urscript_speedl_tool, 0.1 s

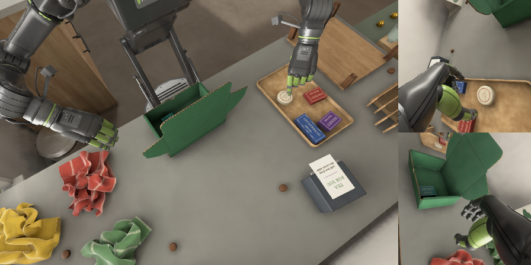R -312 567 245, 8 100 -1, 98 -8 -19, 41, tips 15 19 124, 21 75 125, 4 75 125, -13 76 122, -27 78 109. L 282 632 451, 17 98 -5, 36 -1 93, 49, tips 15 -3 124, 15 -90 125, 6 -43 74, -10 -40 66, -22 -39 60. Base. Camera 741, -6 92 39, 100 6 0

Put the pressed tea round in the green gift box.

speedl(in_tool([0.000, 0.000, 0.000, 0.00, 0.00, 0.00]), a=5) # right
rq_move(145) # right
set_thumb([0.000, 0.000, 0.000]) # right
set_index([0.000, 0.000, 0.000]) # right
set_middle([0.000, 0.000, 0.000]) # right
set_ring([0.000, 0.000, 0.000]) # right
set_little([0.000, 0.000, 0.000]) # right
speedl(in_tool([0.000, 0.000, 0.000, 0.00, 0.00, 0.00]), a=5) # left
rq_move(124) # left
set_thumb([0.000, 0.000, 0.000]) # left
set_index([0.000, 0.000, 0.000]) # left
set_middle([0.000, 0.000, 0.000]) # left
set_ring([0.000, 0.000, 0.000]) # left
set_little([0.000, 0.000, 0.000]) # left
set_base([0.000, 0.000, 0.00])
